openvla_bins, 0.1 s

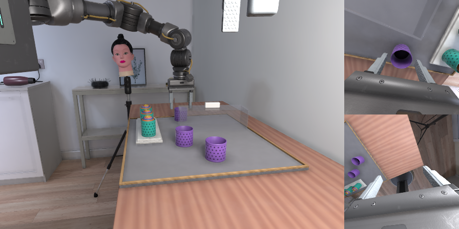R 71 -103 215, 1 96 27, -6 27 -96, 110. L 39 -39 955, 1 96 27, -99 5 -14, 74. Camera 1094, -1 -96 -27

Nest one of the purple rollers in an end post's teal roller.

128 128 128 128 128 128 255 128 133 130 128 128 128 172
